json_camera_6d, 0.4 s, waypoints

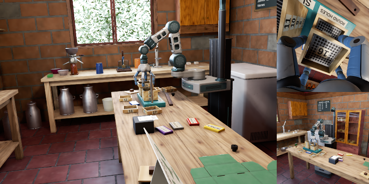R 50 -72 2012, 4 97 22, -18 22 -96, 115, tips 0 -67 158, 68 0 158, 0 67 158, -65 0 158. Base. Camera 567, -5 -97 -22
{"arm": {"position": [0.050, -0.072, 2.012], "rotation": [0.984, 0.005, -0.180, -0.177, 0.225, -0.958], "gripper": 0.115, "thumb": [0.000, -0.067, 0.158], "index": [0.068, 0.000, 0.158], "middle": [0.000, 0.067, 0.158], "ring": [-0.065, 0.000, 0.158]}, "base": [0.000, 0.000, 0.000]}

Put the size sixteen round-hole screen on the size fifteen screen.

{"arm": {"position": [0.087, -0.061, 2.028], "rotation": [0.983, -0.001, -0.185, -0.180, 0.231, -0.956], "gripper": 0.100, "thumb": [0.000, -0.052, 0.158], "index": [0.043, 0.000, 0.157], "middle": [0.000, 0.043, 0.157], "ring": [-0.041, 0.000, 0.156]}, "base": [0.000, 0.000, 0.000]}
